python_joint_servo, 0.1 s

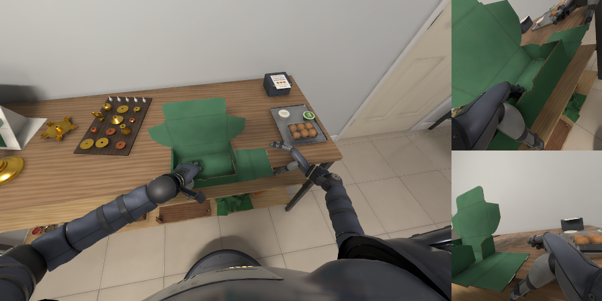R joints -4 18 15 72 115 -59 -60, 485 -279 817, 34 82 -46, 86 -7 50, 96, tips 15 -12 123, 21 106 124, 4 106 126, -12 107 122, -28 104 102. L joints 28 35 -68 111 10 -58 46, 439 52 812, 7 -3 -100, -88 48 -8, 96, tips 15 12 123, 21 -106 124, 4 -106 126, -12 -107 122, -28 -103 103. Torso joints 761. Base. Head -10 55. Camera 116 -12 1461, 57 -10 -82, -17 -98 0
right.servo_j([-0.071, 0.315, 0.267, 1.251, 2.009, -1.025, -1.043])
right.gripper.move(0.096)
right.move_thumb(0.015, -0.012, 0.123)
right.move_index(0.021, 0.106, 0.124)
right.move_middle(0.004, 0.106, 0.126)
right.move_ring(-0.012, 0.107, 0.122)
right.move_little(-0.028, 0.104, 0.102)
left.servo_j([0.489, 0.616, -1.189, 1.945, 0.173, -1.010, 0.810])
left.gripper.move(0.096)
left.move_thumb(0.015, 0.012, 0.123)
left.move_index(0.021, -0.106, 0.124)
left.move_middle(0.004, -0.106, 0.126)
left.move_ring(-0.012, -0.107, 0.122)
left.move_little(-0.028, -0.103, 0.103)
torso.move(0.761)
base.move(0.000, 0.000, 0.000)
head.move(-0.174, 0.961)

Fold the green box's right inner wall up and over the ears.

right.servo_j([-0.077, 0.289, 0.248, 1.281, 1.985, -0.989, -1.030])
right.move_middle(0.004, 0.106, 0.125)
right.move_ring(-0.012, 0.106, 0.122)
left.servo_j([0.512, 0.597, -1.203, 1.886, 0.253, -1.034, 0.782])
left.move_index(0.021, -0.107, 0.124)
left.move_middle(0.003, -0.102, 0.129)
left.move_little(-0.028, -0.104, 0.102)
torso.move(0.760)
